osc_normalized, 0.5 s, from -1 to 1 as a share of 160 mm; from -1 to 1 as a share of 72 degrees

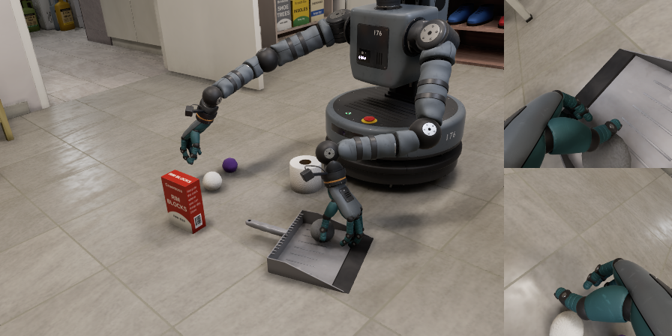R 597 -303 111, 4 26 -96, 43 -87 -22, 33, tips 58 38 118, 21 77 125, 4 95 125, -12 78 121, -28 67 109. L 469 221 32, 18 -21 -96, 17 -95 24, 32, tips 59 -38 118, 21 -77 125, 4 -93 125, -12 -79 122, -27 -67 109. Camera 1171 962 762, -47 -76 -45, -83 56 -8

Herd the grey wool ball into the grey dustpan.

[0.000, -0.001, 0.000, 0.000, 0.000, 0.000, 0.30, 0.000, 0.000, 0.000, 0.000, 0.000, 0.000, 0.000, 0.000, 0.000, 0.000, 0.000, 0.000, 0.000, 0.000, 0.000, -0.023, 0.023, -0.001, 0.002, -0.005, -0.026, 0.30, 0.006, -0.002, -0.007, 0.000, 0.000, 0.000, 0.018, 0.001, 0.007, 0.000, 0.000, 0.000, 0.000, 0.000, 0.000]
